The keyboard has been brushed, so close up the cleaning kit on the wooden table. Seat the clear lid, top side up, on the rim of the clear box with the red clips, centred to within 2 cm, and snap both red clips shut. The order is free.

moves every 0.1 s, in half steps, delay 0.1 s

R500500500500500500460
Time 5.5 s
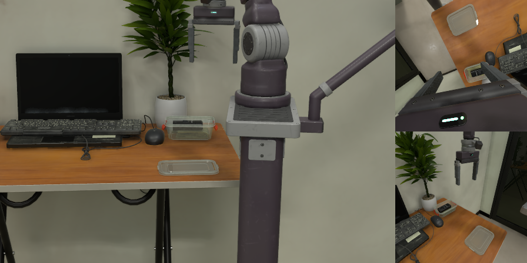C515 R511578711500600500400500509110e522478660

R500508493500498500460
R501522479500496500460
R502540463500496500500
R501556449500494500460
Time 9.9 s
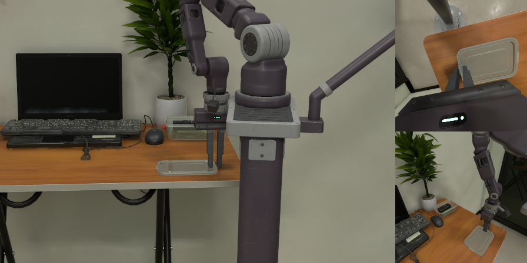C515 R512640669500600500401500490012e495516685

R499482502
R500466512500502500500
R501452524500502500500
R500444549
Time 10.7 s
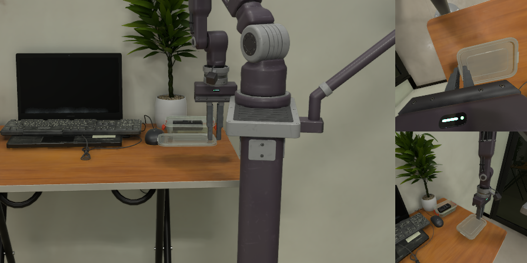C515 R512625686500600500400500493012e504498677

R500478606501504498500
R498484608
R500488609502504501500
R501494607
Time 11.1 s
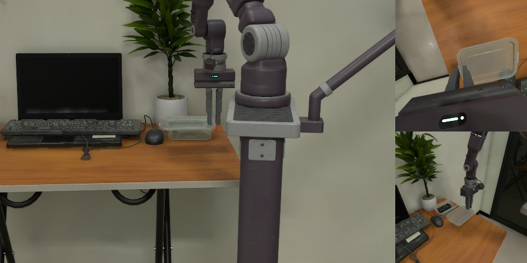C515 R512620707500600499400500495012e509497679

R500500609502504501500
R498508608
R498514608502502501500
R498520593502502501500
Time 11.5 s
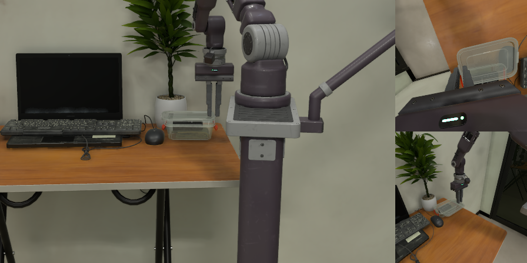C515 R513620729500600499400500497012e514505688

R499524577502504501500
R498524553
R499522532503502499500
R498514518
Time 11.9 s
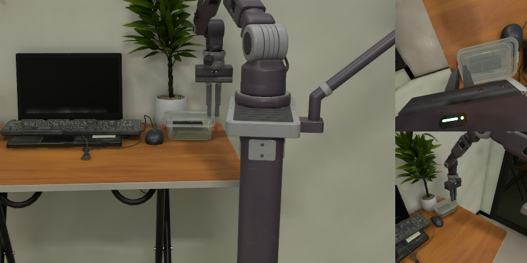C515 R513624743500600499400500499012e516517695

hold
R499502502502500501500
hold
hold
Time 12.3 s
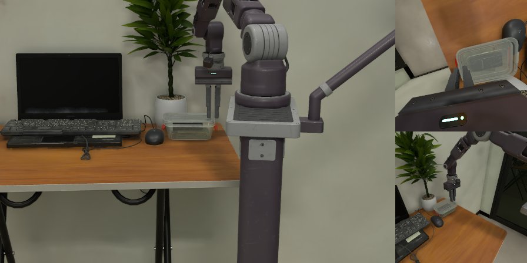C515 R513626744500600500400500499012e516520696

hold
R497504501
R497508501
R497510501
R500508500
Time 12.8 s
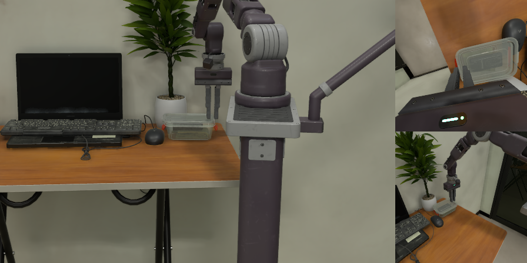C515 R512627745500600500400500499012e516520696

R500508500
R500508500
R500500500
hold
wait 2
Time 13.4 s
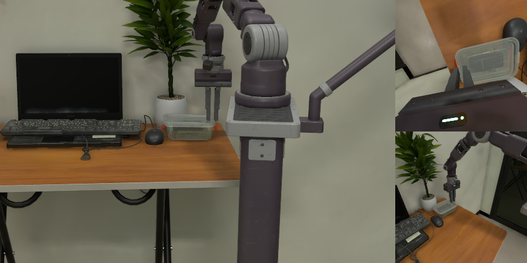C515 R512628745500600500400500499012e516521697

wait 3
R503498499
R507496500
hold
R504502500
R502504501
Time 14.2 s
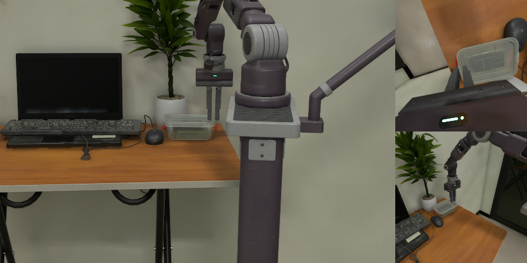C515 R513627745500600500400500499012e516521697

R500506500
R500506500
R500500500
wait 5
R500500500500500500508
hold
hold
hold
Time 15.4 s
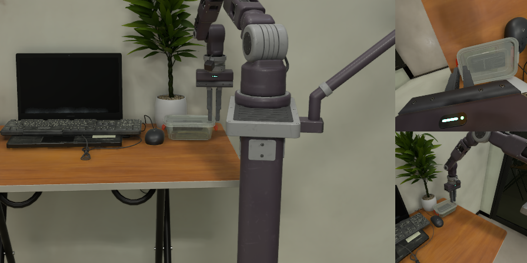C515 R513628745500600500400500499012e516521697

hold
hold
R498500499500500500540
R496490502507498497540
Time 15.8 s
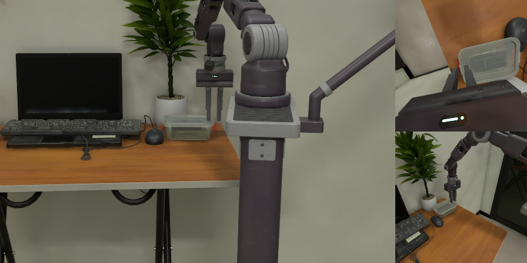C515 R513628745500600500400500499020e516521697

R490480505514498490540
R476472508522498483525
R458470511525496478500
R442474513528496475500
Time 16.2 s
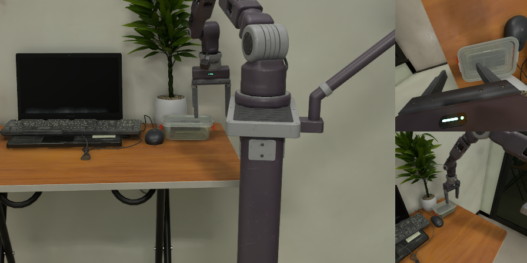C515 R511625746506599509400506499084e510517693

R431478516528496475500
R425482514527496472500
R425486514525496471500
R422492515524496470500
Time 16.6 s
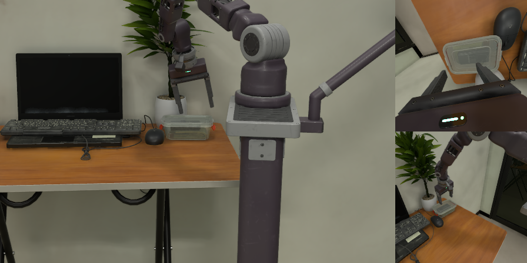C515 R498620749523594527403524498084e488519681

R423494513520496468500
R430498510517496466500e449584473
R441500508512496465500e472584492
R458504507507494469500e490578505
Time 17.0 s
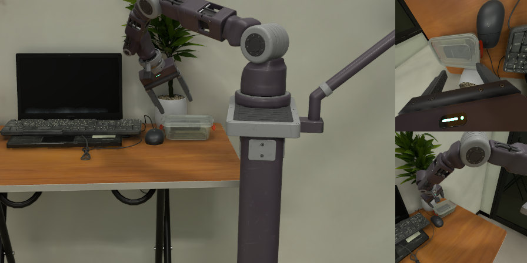C515 R483618751542581540411546501084e472534672

R472504504503494473500
R487504501501496484500
hold
hold
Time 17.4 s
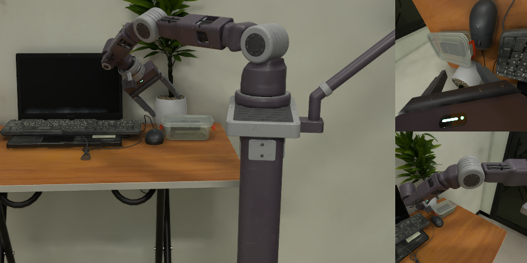C515 R476619752555571544421561500084e471548673

hold
R499518502
R500534500500502500500
R509546501
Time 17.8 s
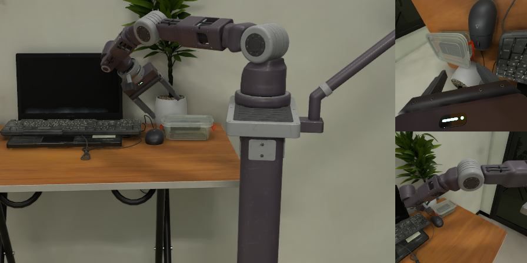C515 R476621752555571544421561500084e471550673

R519546500
R523538500
R522526499
R516514501
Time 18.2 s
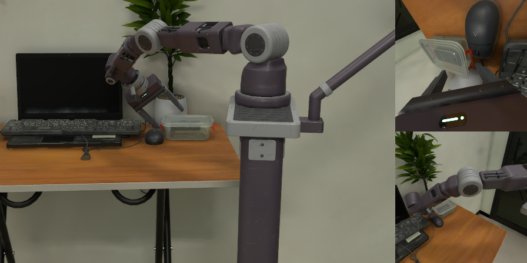C515 R480629752556571544421562501084e472555674

R514504500
R507494500
R500488500
R496484500
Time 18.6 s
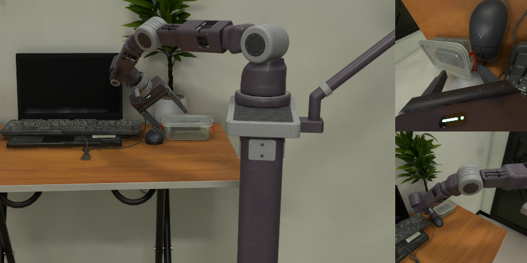C515 R482630752555571544421561501085e471554673

R496482500
R496482500
R497480501
R497480501
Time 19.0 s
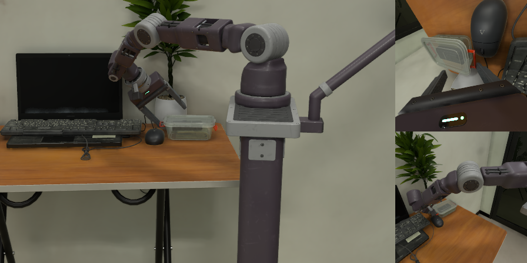C515 R481626752555571544421561500084e471551673

R500480500
R502480501
R504482500
R507486500e505476503
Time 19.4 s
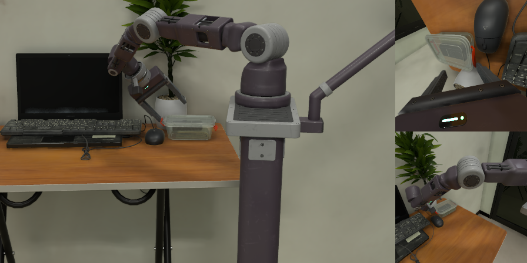C515 R481622752555571544421561501084e471548673

R507488500e506476506
R506492499
hold
hold
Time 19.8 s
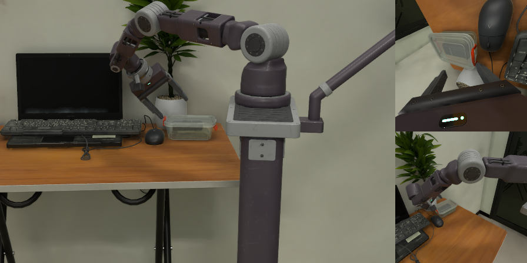C515 R482620752555571544421561500084e472544673

hold
R494496501
R490492501499500502500
R497486501499500509500
R508482498497500519500e517430506
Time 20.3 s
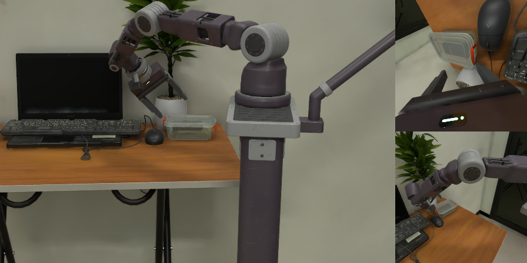C515 R481619752555571544421561500084e472544673

R519484496495498530500e530406509
R528490494494498536500e539402510
R533494492493498538500
R533496492491500537500
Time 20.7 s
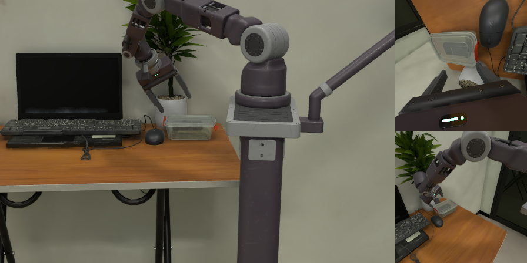C515 R485616751541581542411546498084e477527674

R535498494491498537500
R536500492489498536500
R536500492488498537500
R533500492487498536500
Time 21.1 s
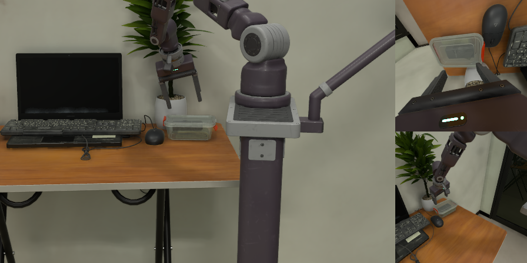C515 R492616750518591537402521495084e489513679

R533502492487498536500
R534502491485498535500
R536502492485498535500
R534504491485496535500
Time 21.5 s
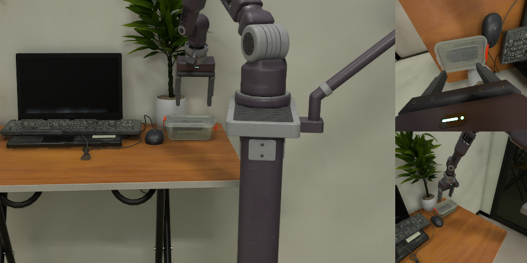C515 R499616748493595529400495493084e512506687

R534506491484496537500
R534506491482498536500
R535506494480498535500
R533508492480498535500
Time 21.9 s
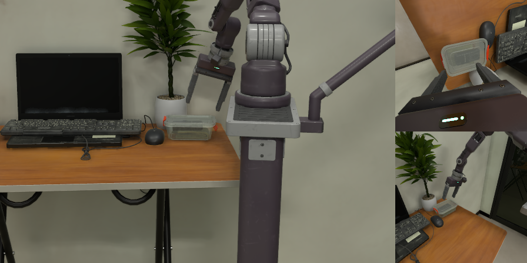C515 R505617746469593519405470493084e542509694

R529508492480498535500
R523510493481500533500
R515510495484500530500
R508508495485500524500
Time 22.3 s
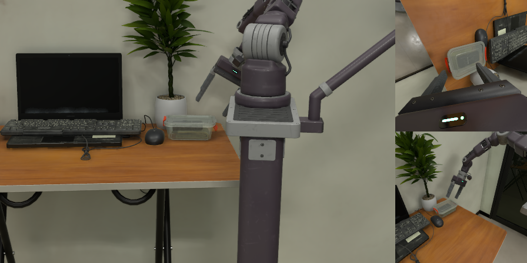C515 R511619745448585506415448497084e566523695

R504506498490500515500
R501502498
hold
hold
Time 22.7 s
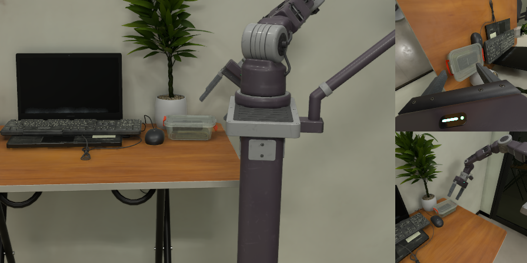C515 R513620744438579501421438501084e572532695

hold
R493518500
R487536499
R479548499
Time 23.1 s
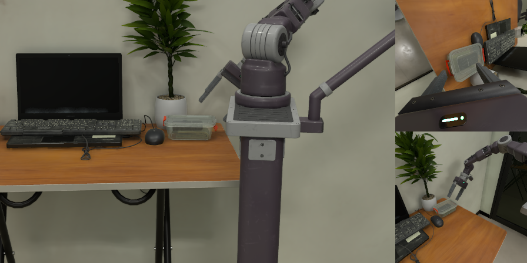C515 R512622744438579501421438501084e572532696

R478546501
R478536501
R478528501
R484514499
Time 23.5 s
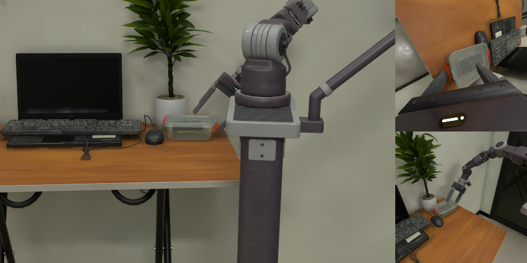C515 R507630744438579501421438501084e569538698

R486504500
R494494501
R500488500
R504484500
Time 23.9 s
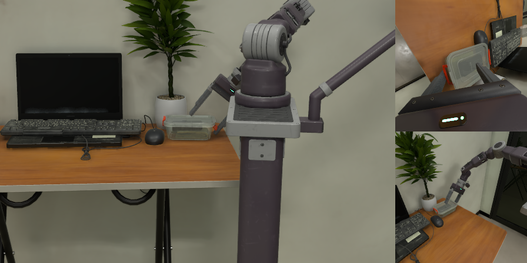C515 R505631744438579501421438501085e567539699

R503482499
R503482499
R504480500
R504480500
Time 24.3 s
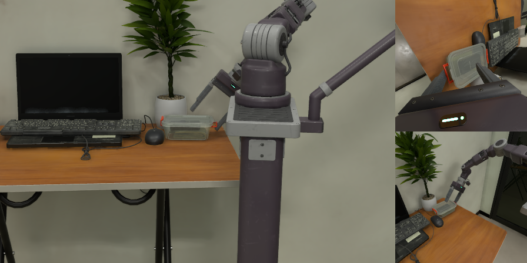C515 R506627744438579501421438501084e567536699

R501480498
R496482500
R494482501
R493484500
